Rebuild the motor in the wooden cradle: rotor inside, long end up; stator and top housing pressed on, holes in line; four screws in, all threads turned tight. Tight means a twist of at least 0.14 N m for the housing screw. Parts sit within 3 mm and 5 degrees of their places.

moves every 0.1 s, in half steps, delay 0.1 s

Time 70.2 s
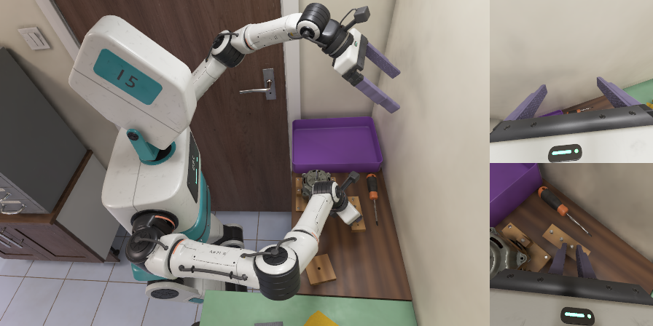C549 R557736383544587521544500410024e493651307 L575628406573565477469500405128e470615462

hold
R500500500
hold
hold
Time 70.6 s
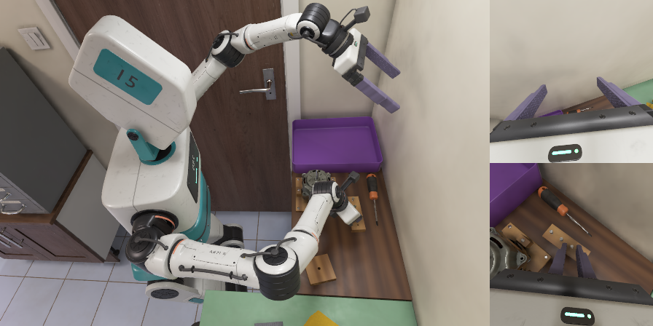C549 R557736383544587521544500410009e493651307 L575628406573565477469500405128e470615462

hold
hold
hold
R500484500
R498470499
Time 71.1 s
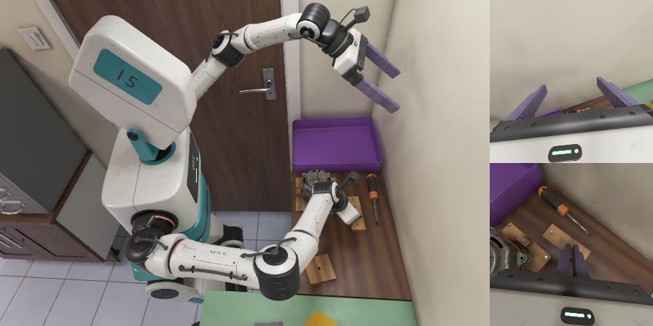C549 R557735383544587521544500410008e493651307 L575628406573565477469500405128e470615462

R487464499500498500500
R471468501500496500500
R446470503500492500500
R423472508500490500500e483470473
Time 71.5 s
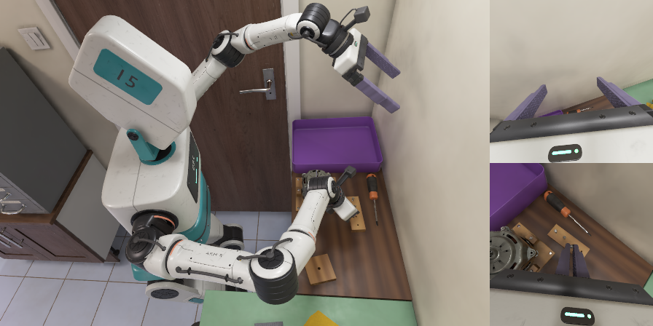C549 R551727383543587523547500412008e491646303 L575628406573565477469500405128e470615462

R410472522499488502500e486468483
R410470538499486502500e491468501
R414470553499484502500
R419470561499484502500
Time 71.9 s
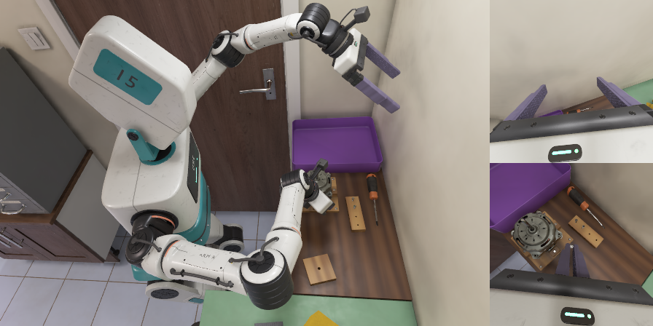C549 R531721390541587527556500417008e488640302 L575628406573565477469500405128e470615462

R429474559499486502500
R442484549499488502500
R462498534
R479510519502496501500
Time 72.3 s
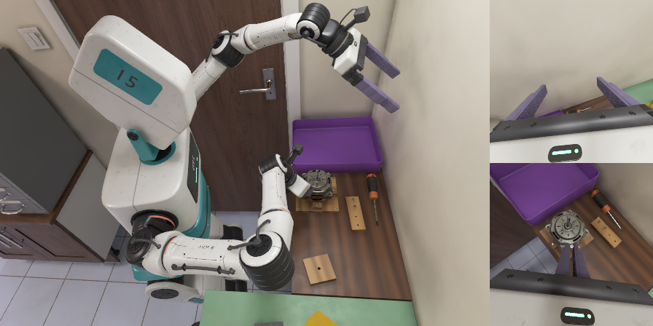C549 R518717400538588530562499422008e490637308 L575628406573565477469500405128e470615462

R492510509
hold
R497502501
hold
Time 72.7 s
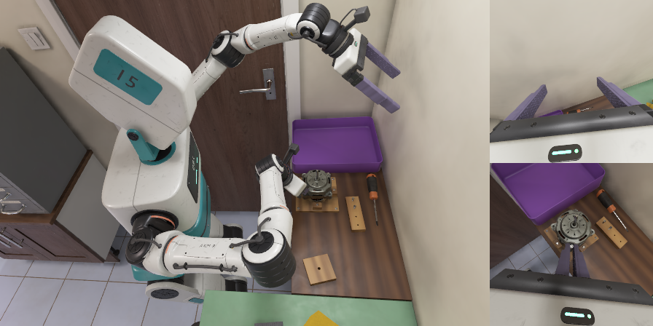C549 R517718401538587531563500422008e490637309 L575628406573565477469500405128e470615462

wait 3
R500502500
R500506500498500499500
R500510500
R500512500
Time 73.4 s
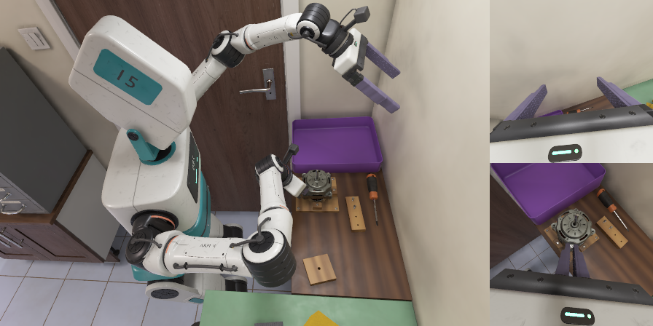C549 R517719402538588530563500422008e490638310 L575628406573565477469500405128e470615462

R500512500
R500510500e501500503
R500510500e501500503
R500510500e502502501
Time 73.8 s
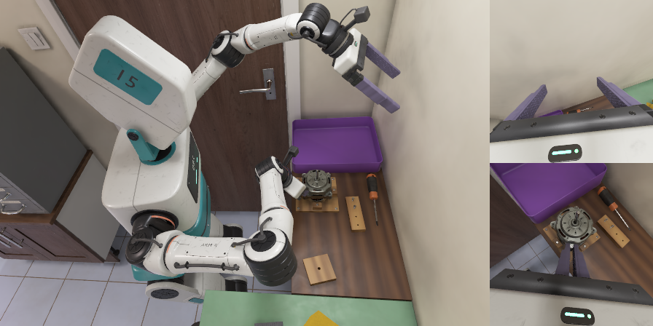C549 R517722401538588530563499422008e491639310 L575628406573565477469500405128e470615462

R500510500
R500510500
R500508500
hold
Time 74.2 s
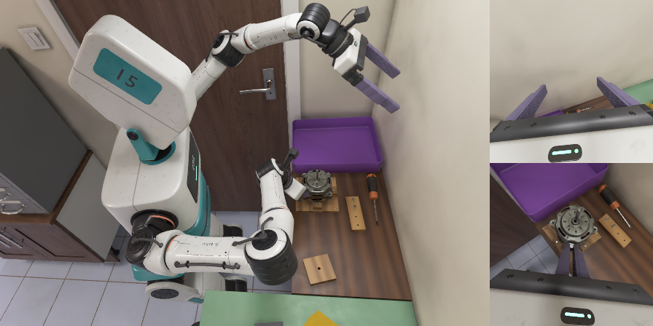C549 R517724402538588530563500422008e491640310 L575628406573565477469500405128e470615462

hold
hold
R500500500500500500510
R500500500500500500508
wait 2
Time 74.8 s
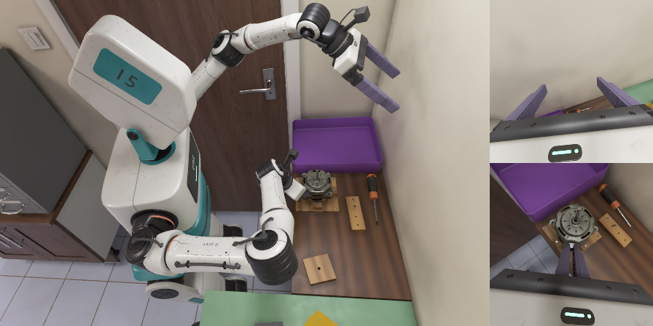C549 R517724402538588530563500422018e491640310 L575628406573565477469500405128e470615462

R500490500
R501472498
R511460496500492500508
R527458494500482500500
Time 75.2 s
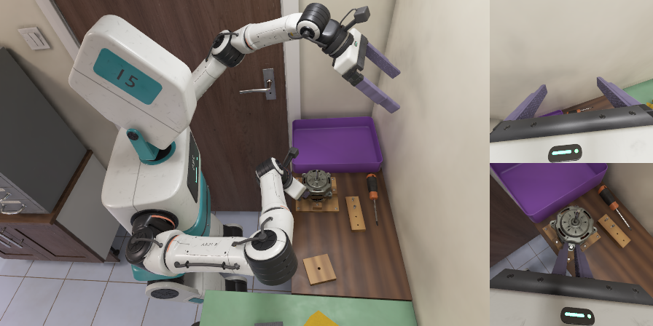C549 R517720401538587530564499423016e490637309 L575628406573565477469500405128e470615462

R540468489500474500500
R550482484500468500500
R555496482502466501500
R555506482500466500500
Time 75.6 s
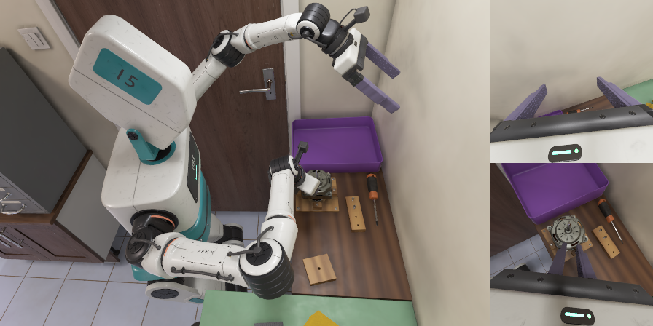C549 R527714399530588537578500438024e489641301 L575628406573565477469500405128e470615462

R554512482500464500500
R553516483501464498500
R554518482501464498500
R554518482498464499500
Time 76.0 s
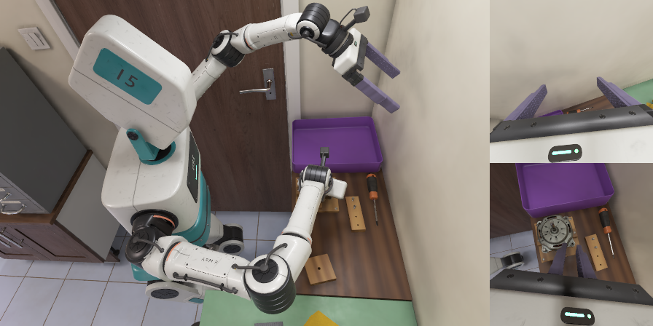C549 R539717395519587545592500461024e490650300 L575628406573565477469500405128e470615462

R554518482498464499500
R554518482501464498500
R552518481501466498500
R549516482499468497500
